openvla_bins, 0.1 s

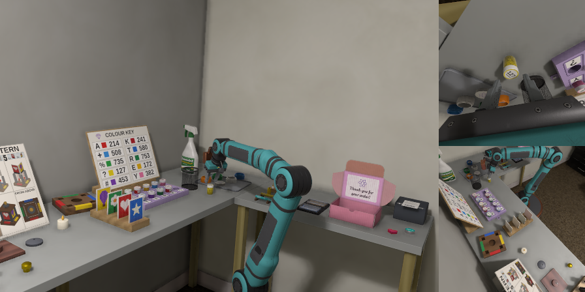R -44 183 2115, -27 81 52, -86 4 -50, 46. Camera 1609, 7 -98 -19

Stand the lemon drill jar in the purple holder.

128 131 129 128 128 128 108
